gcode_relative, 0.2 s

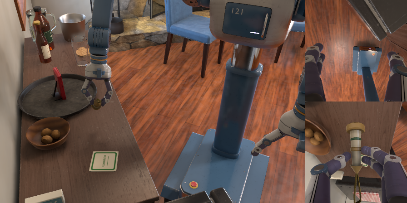R 537 -424 142, 30 4 -95, -61 77 -16, 21, tips 0 -19 145, 12 18 146, -12 19 146. L 659 225 256, 0 0 -100, 0 -100 0, 126, tips 0 75 145, 12 -74 147, -12 -74 147. Camera 1222 137 781, -72 -35 -60, -44 90 0

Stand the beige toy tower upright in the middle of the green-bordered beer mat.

T1 G91 G1 X23.2 Y20.5 Z0.5 A5.3 B-6.0 C-3.1 S6.2
